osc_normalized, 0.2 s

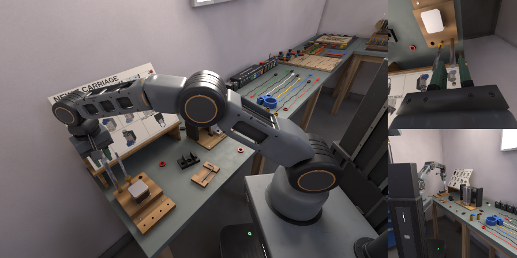R 642 -129 228, 1 -1 -100, 74 67 0, 27. Base. Camera 337 301 637, 0 -80 -61, -100 6 -8

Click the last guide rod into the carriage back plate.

[0.001, -0.010, -0.131, 0.000, 0.000, 0.000, 0.43, 0.000, 0.000, 0.000]
